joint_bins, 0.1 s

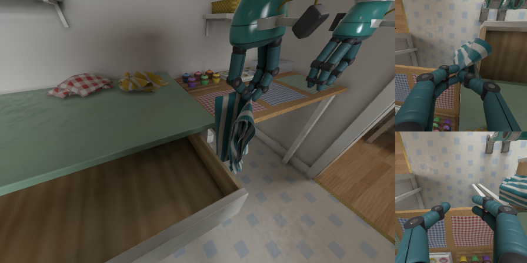R joints 50 103 -57 108 99 -72 -70, 353 -482 934, 0 0 -100, 0 100 0, 40, tips 0 -29 145, 12 28 147, -12 28 147. L joints 97 -5 -69 61 82 -83 -6, 373 -242 938, 2 -13 -99, 0 99 -13, 0, tips 0 2 144, 12 -11 146, -12 -11 145. Torso joints 487. Base. Head -26 40. Camera 185 -37 1054, 69 -33 -64, -44 -90 0

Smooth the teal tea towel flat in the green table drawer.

128 128 128 128 128 128 128 82 128 128 128 128 128 128 128 128 128 125 128 126 129 126 130 128 0 128 128 128 128 128 128 128 128 128 128 128 128 128 128 128
